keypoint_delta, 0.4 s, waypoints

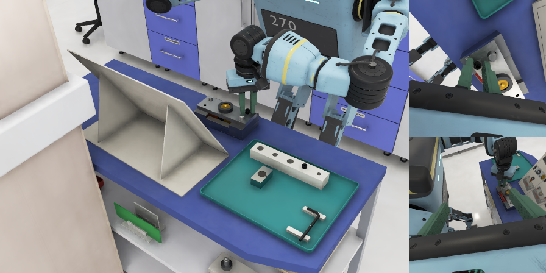R -30 490 1349, 62 46 -64, -71 -3 -71, 110. L 76 771 1061, -1 100 0, -99 -1 -13, 18. Base. Camera 839, -4 63 77, 100 6 0

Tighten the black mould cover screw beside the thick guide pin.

L500501500520499496481499503 B499500500
